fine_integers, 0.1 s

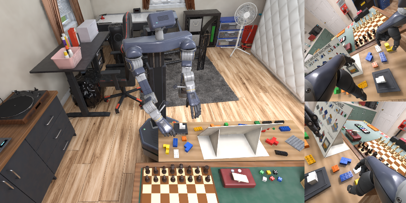R 551 -76 118, -16 29 -94, 93 36 -4, 36, tips 15 12 125, 15 82 125, 6 44 74, -10 40 66, -21 39 60. L 474 90 196, 0 0 -100, -100 0 0, 96, tips 15 12 123, 21 -106 124, 4 -106 125, -13 -107 122, -28 -104 102. Base. Camera 1274 -323 1021, -76 14 -64, 23 97 -5
55086,-7626,11845,-16104,-23320,-2213,3590,1517,1171,12452,1539,8168,12541,598,4355,7427,-1002,4027,6630,-2132,3915,6006,47435,9011,19579,22210,-22208,-24,9600,1501,1198,12309,2112,-10566,12424,401,-10619,12530,-1257,-10691,12154,-2817,-10436,10223,0,0,0

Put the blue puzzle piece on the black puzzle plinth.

57968,-3998,9913,-14766,-23399,-2764,3592,1521,1163,12451,1542,8187,12542,599,4356,7438,-1003,4025,6631,-2102,3920,6019,47454,9008,19547,22206,-22206,-31,9600,1501,1198,12309,2112,-10566,12424,401,-10619,12530,-1257,-10691,12154,-2817,-10436,10223,-4,15,0
